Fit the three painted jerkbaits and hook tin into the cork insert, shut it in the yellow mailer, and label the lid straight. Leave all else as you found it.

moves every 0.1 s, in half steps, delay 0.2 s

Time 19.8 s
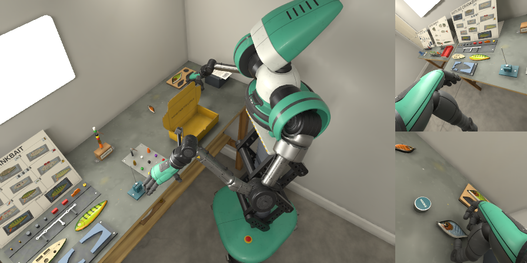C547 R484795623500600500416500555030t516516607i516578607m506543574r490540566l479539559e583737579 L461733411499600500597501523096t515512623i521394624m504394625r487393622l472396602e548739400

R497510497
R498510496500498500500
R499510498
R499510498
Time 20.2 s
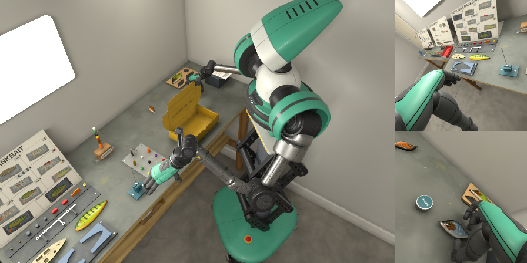C547 R483798623500600500416500554030t516516607i516578607m506543574r490540566l479539559e582737578 L461733411499600500597501523096t515512623i521394624m504394625r487393622l472396602e548739400

R499510498
R499510498
R499510498
R499512498
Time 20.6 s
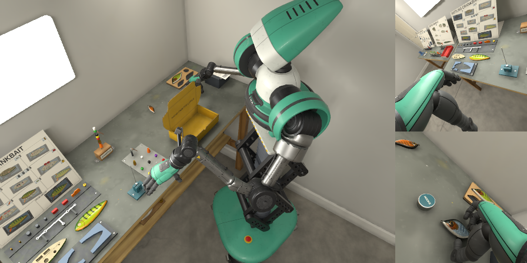C547 R483800622500600500415500553030t516516607i516578607m506543574r490540566l479539559e582738578 L461733411499600500597501523096t515512623i521394624m504394625r487393622l472396602e548739400

R500512500
R500510500500498500500
R500510500
R500510500
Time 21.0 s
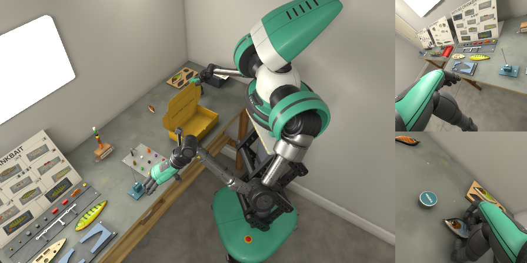C547 R483803622500600500415500553030t516516607i516578607m506543574r490540566l479539559e581738578 L461733411499600500597501523096t515512623i521394624m504394625r487393622l472396602e548739400

R500510500
R500500500
Rt500499500
hold
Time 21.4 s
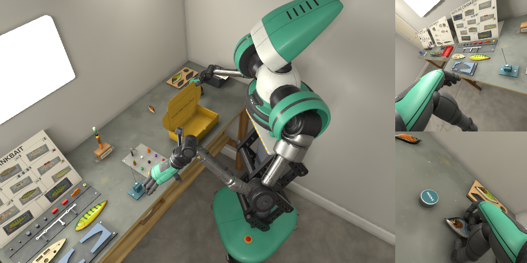C547 R483804622500600500415500552030t516516607i516578607m506543574r490540566l479539559e581738578 L461733411499600500597501523096t515512623i521394624m504394625r487393622l472396602e548739400

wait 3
Rt500502499i500498500
Rt501505499i501495500
hold
Rt501505500i501495501
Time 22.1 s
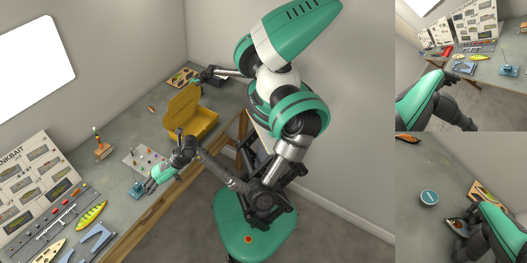C547 R483804622500600500415500552030t516515607i516578607m506543574r490540566l479539559e581738578 L461733411499600500597501523096t515512623i521394624m504394625r487393622l472396602e548739400

Ri500495500
Ri500495500
Rt500502500i500495500
Rt500499500i500500501
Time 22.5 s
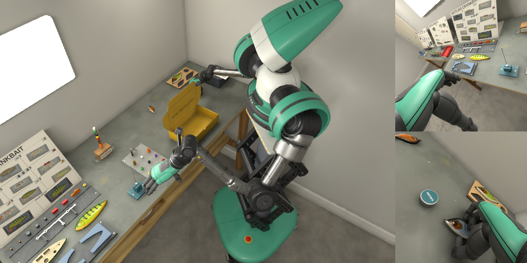C547 R483804622500600500415500552021t517521606i517572608m506543574r490540566l479539559e581738578 L461733411499600500597501523096t515512623i521394624m504394625r487393622l472396602e548739400

Ri500499499m500500499
R500502500t500502499i501496498m500500497r500500497l500500497
Rt500503499
Rt500505499i500495499m500500497r500500497
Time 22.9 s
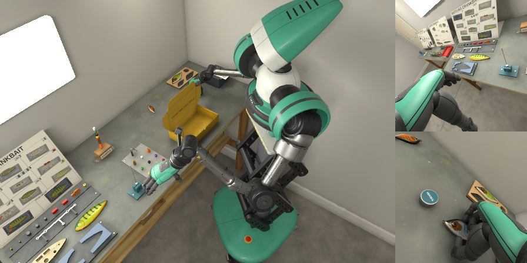C547 R483804622500600500415500552020t517521607i517569607m506543574r490540566l479539559e581738578 L461733411499600500597501523096t515512623i521394624m504394625r487393622l472396602e548739400

R500500500m500500497r500500497l501501498
R500502500t500504499m500500497r500500497l501501498
Rm500500497l501501498
Rm500500497r500500497l500500498
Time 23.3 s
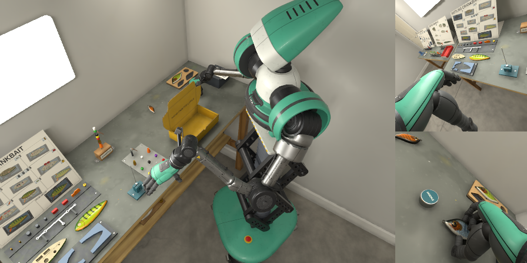C547 R483804622500600500415500552018t517523606i517568607m506543570r490540562l479540556e581738578 L461733411499600500597501523096t515512623i521394624m504394625r487393622l472396602e548739400

hold
Rm500500497r500501497l500500498
hold
Ri501495499m500500497l500501498
hold
Rm500501498r499501499
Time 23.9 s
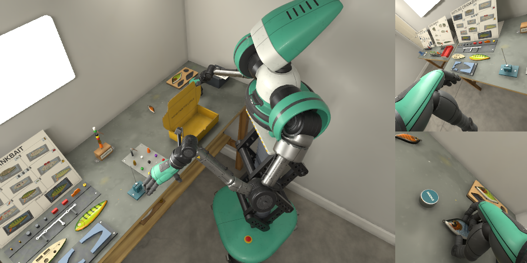C547 R483804622500600500415500552017t517524606i517568607m506543565r490541557l479541552e581738578 L461733411499600500597501523096t515512623i521394624m504394625r487393622l472396602e548739400

R497490512
R494476531
R487470562m500501500r500502499
R481476588499498498500
R476478606500496500500
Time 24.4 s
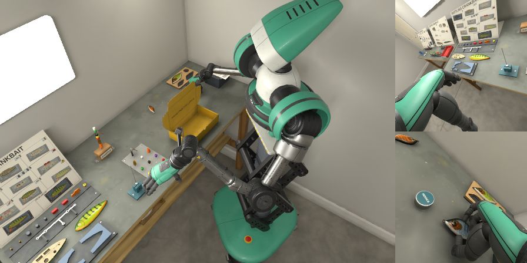C547 R482802625500600500415500552018t517524607i517569608m506544563r490541556l478541551e580737580 L461733411499600500597501523096t515512623i521394624m504394625r487393622l472396602e548739400

R474478613500496500500
R475478611
R476482602500498500500
R482496575
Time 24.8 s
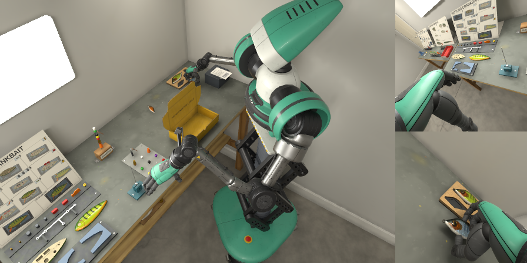C547 R478797646500600500414501550018t517524607i517569608m506545563r490543556l478541551e569731592 L461733411499600500597501523096t515512623i521394624m504394625r487393622l472396602e548739400

R488510549503498501500
R495512524
hold
hold
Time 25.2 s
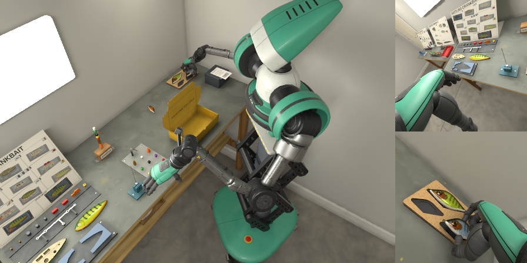C547 R474796663500600499413501549018t517524607i517569608m506545563r490543556l478541551e555726598 L461733411499600500597501523096t515512623i521394624m504394625r487393622l472396602e548739400

hold
hold
hold
R499504498
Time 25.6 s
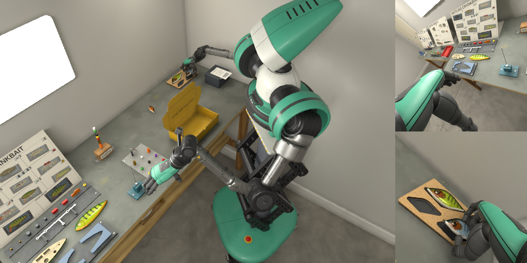C547 R474797664500600500413500549018t517524607i517569608m506545563r490543556l478541551e554726598 L461733411499600500597501523096t515512623i521394624m504394625r487393622l472396602e548739400

R499508498
R499510498
R499510498500502500500
R499510498
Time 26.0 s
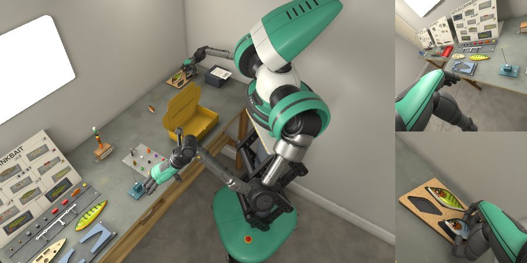C547 R473798664500600500413500549018t517524607i517569608m506545563r490543556l478541551e554726598 L461733411499600500597501523096t515512623i521394624m504394625r487393622l472396602e548739400

R499510498
R500510500
R500510500
R500508500
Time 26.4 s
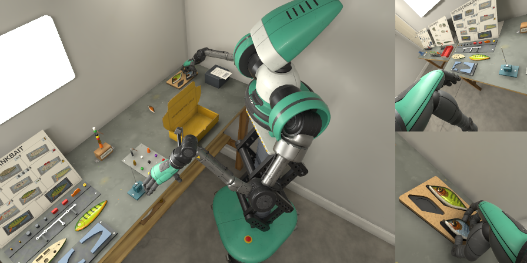C547 R473800664500600500413500550018t517524607i517569608m506545563r490543556l478541551e552727597 L461733411499600500597501523096t515512623i521394624m504394625r487393622l472396602e548739400

R500498500
R502498499
hold
hold
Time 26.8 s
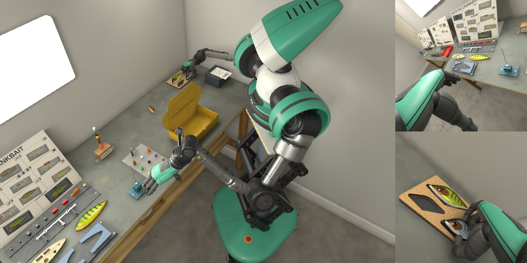C547 R473801664500600500413500550018t517524607i517569608m506545563r490543556l478541551e552727597 L461733411499600500597501523096t515512623i521394624m504394625r487393622l472396602e548739400

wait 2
Rt500502499i500496499
R500498500t500501500i500499500
R500496500t500499500i500501500
Ri500501500
Rt499497500i500501500
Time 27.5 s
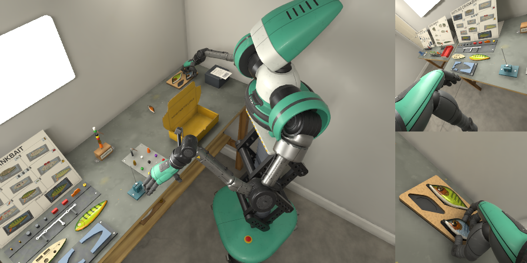C547 R473801664500600500413500550018t517524607i517569608m506545563r490543556l478541551e552727597 L461733411499600500597501523096t515512623i521394624m504394625r487393622l472396602e548739400

Ri500502500
Rt500497500i500503500
Rm500499502r500499501l500499501
R500496500m500499505r500499502l501498503
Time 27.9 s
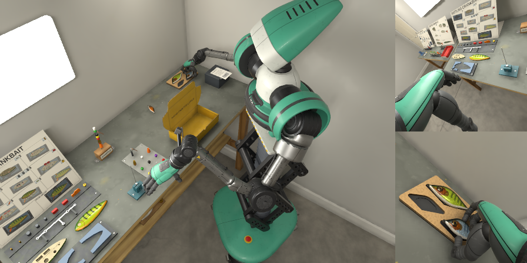C547 R473801664500600500413500550022t516521607i517571608m506545563r490543556l478541551e552727597 L461733411499600500597501523096t515512623i521394624m504394625r487393622l472396602e548739400

R500480500t500501500m500498507r500498506l500498505
R500462500t500501500m500499507r500499504
R500454500m500500506r500497504
R500456500r500498503l501500502
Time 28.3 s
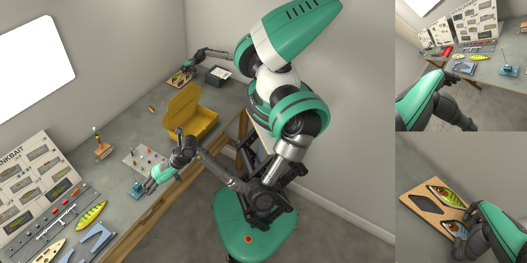C547 R473800664500600500413500550024t517519607i517573608m506544566r490542557l479540553e553727597 L461733411499600500597501523096t515512623i521394624m504394625r487393622l472396602e548739400

R500472500m500500503r500499503
Rr500500502l501500502
Rm500500501r500500502l500500502
R500500500r500500502
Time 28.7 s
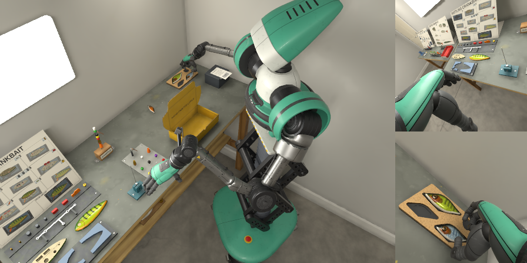C547 R473791664500600500413500550023t517520607i517573608m506544573r490539563l479539557e557725599 L461733411499600500597501523096t515512623i521394624m504394625r487393622l472396602e548739400

Rl500500502
Rt500498503i499503504m500500503
Rt501491511i500512513m499502519r500501500
Rt500480517i502524517m499522541
Rt500472513i504524511m500547546r500501500
Rt501477506i505516504m501559531
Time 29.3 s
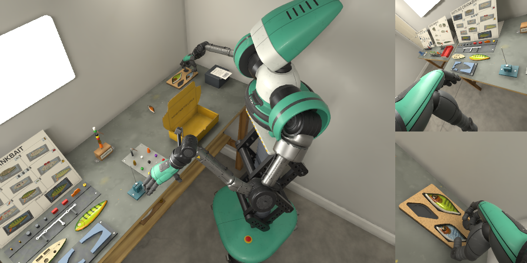C547 R473791664500600500413500550027t517518611i516578614m506543580r490539566l479539560e557725599 L461733411499600500597501523096t515512623i521394624m504394625r487393622l472396602e548739400

Rt499488500m501539511
Rt498495499i504505500m501522501
hold
hold
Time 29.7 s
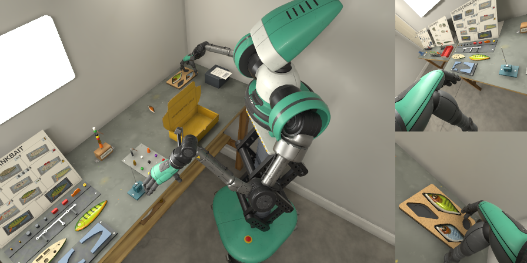C547 R473791664500600500413500550096t518490624i521603625m506598626r490540566l479539560e557725599 L461733411499600500597501523096t515512623i521394624m504394625r487393622l472396602e548739400

hold
R498490486498490501500t500502501i500497501m500499500
R497484468498476501500t500507501i500492500m500493499
R496488441499460503500t500511501i500488500m500489499
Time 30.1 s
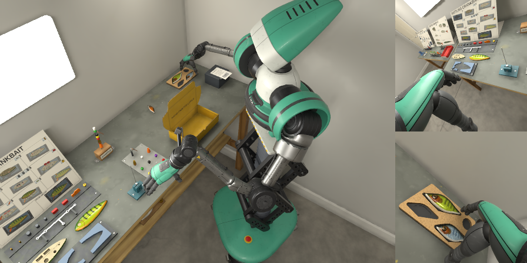C547 R473791664500600500413500550096t515488623i524605625m506606626r490540566l479539560e557725599 L461733411499600500597501523096t515512623i521394624m504394625r487393622l472396602e548739400

R495496417497446503500t499514501i500490500m500489500
R494502400495438504500i500490499m500488500
R493502392497436503500i500487500m500488500
R492500390499436503500t500503498i500488500m500488500
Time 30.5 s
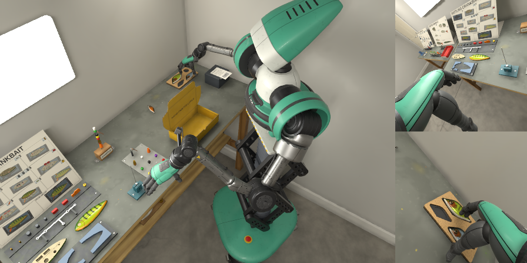C547 R472789652499600499403499524081t515498625i524593625m506596625r490540566l479539560e562726598 L461733411499600500597501523096t515512623i521394624m504394625r487393622l472396602e548739400

R492496390498434501500t500507499i500494500m500489500
R491492393498434501500t500510500i500496500m500495500
R492490395500434500500t500501500i500499500m500499500
R492490404502438499500t500504500i500495500m500497500r500500499l500500499
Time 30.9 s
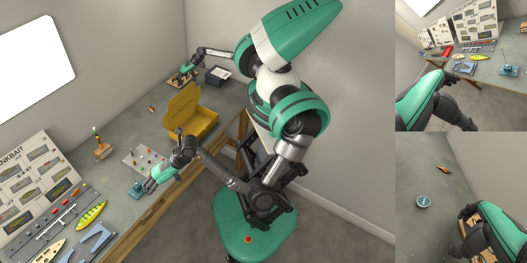C547 R471789632498600498401498483062t515505625i524580625m506583625r490540566l479539560e565728596 L461733411499600500597501523096t515512623i521394624m504394625r487393622l472396602e548739400

R492494414501442497500t500501500i500499500m500498500r500500501
R496502439501454497500t500505500e477490512
R497510462501470497500t500502500i500501500m500499500r500500501
R499510483499484498500t501506500i500497500m500497500r500500498l501500499
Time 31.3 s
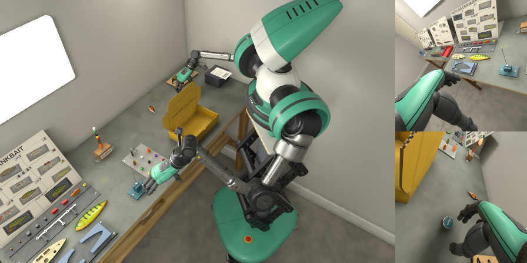C547 R469787608499600500423499436050t515512624i524576625m506578625r490540565l478539559e563727596 L461733411499600500597501523096t515512623i521394624m504394625r487393622l472396602e548739400

Rt500501500i500499500m500499500r500500499l500500501
Rt500501500i500501500m500501500
Rr500500501l500500501
R500502500
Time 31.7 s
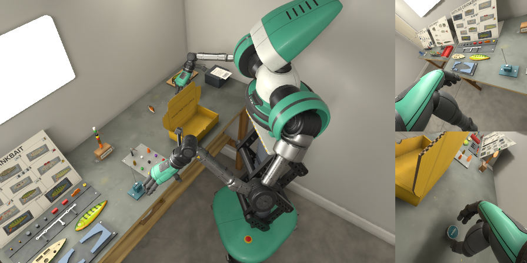C547 R469788603500600500433500425044t515516625i524576625m506576625r490540565l479539559e560726598 L461733411499600500597501523096t515512623i521394624m504394625r487393622l472396602e548739400

R497514499
R496524500
R496528500
R497528499
